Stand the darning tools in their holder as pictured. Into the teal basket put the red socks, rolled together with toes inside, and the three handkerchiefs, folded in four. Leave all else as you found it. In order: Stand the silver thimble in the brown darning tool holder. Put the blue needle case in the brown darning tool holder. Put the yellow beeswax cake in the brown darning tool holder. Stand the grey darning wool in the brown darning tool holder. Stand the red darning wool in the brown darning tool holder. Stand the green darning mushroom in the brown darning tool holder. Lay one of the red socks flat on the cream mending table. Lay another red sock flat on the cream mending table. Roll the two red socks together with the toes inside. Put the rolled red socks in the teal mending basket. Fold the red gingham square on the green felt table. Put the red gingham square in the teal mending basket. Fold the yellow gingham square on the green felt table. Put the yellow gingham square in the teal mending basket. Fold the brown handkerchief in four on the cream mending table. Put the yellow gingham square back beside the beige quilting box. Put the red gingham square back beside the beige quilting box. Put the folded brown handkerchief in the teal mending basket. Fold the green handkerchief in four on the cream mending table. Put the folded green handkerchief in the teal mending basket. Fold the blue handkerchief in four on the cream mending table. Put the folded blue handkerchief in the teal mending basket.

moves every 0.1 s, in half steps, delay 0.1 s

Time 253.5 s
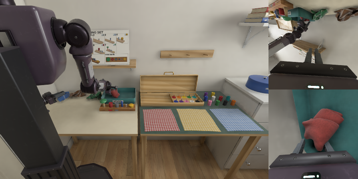C528 R435656536501572570499570428058e434579415 L360616463559500580420500559009e341576349

R495494484
R492492479
R490488478
R490486476e501506474
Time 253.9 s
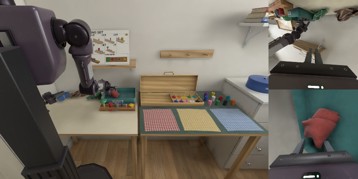C528 R434655533501572569499569428058e433579412 L360616463559500580420500559009e341576349

R490482476
R493478472
R493472472
R496466470
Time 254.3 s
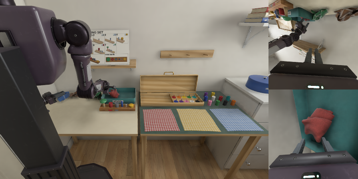C528 R432651527501572569499569428058e433581405 L360616463559500580420500559009e341576349

R499458470
R500452468
R500448468
R504446467
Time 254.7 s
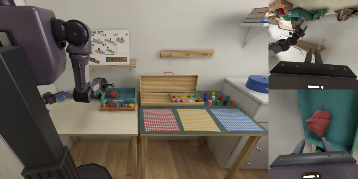C528 R431642521501572569499569428058e432581396 L360616463559500580420500559009e341576349

R506448471
R505468481
hold
hold
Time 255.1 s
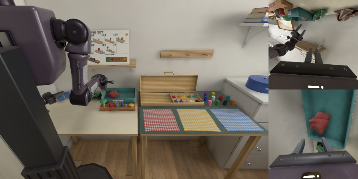C528 R432633516501572570499570428058e431580388 L360616463559500580420500559009e341576349

R500498500
R501500502500500500460
R506506510498500501460
R513514522496500500460
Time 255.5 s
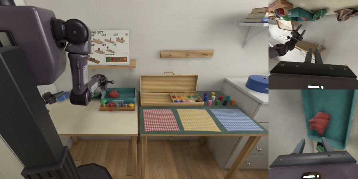C528 R432634516501572569499569428058e431580388 L360616463559500580420500559009e341576349

R516522535493500500500
R516528539493500500460
R520532542491500501463
R520534542491500501500
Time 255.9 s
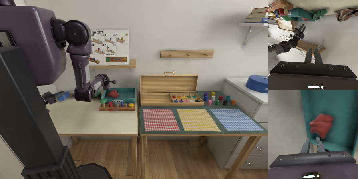C528 R436639524501576565499566424018e432581398 L360616463559500580420500559009e341576349

R516534539491500501500
R516534535493500500500
R513530530493500500500
R511528523
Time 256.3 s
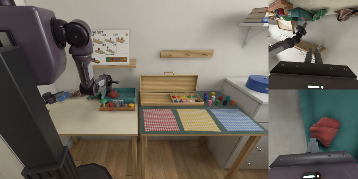C528 R439648533501580560499560420000e434580411 L360616463559500580420500559009e341576349

R505532520498500501500
R502538515
R500538516
R499536514
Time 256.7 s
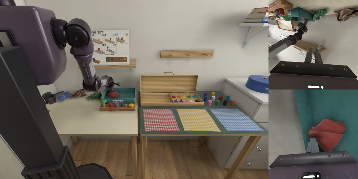C528 R440656538501581559499559419000e436577420 L360616463559500580420500559009e341576349

R501528513
R501520509
R500512504
R498506501
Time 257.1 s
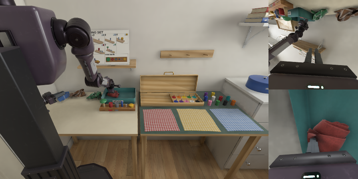C528 R440662541501581559499559419000e437574428 L360616463559500580420500559009e341576349

hold
hold
hold
Re513498506
Re524498505
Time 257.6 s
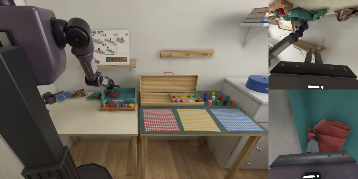C528 R440662542501581559499559419000e437574430 L360616463559500580420500559009e341576349

Re526498505
Re526498505
Re524498505
R501494495
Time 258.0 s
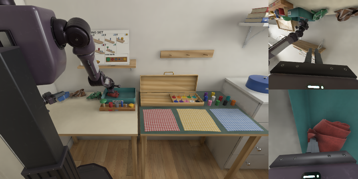C528 R440662542501581559499559419000e442574430 L360616463559500580420500559009e341576349

R500484493
R499468491
R499454487
R502442476
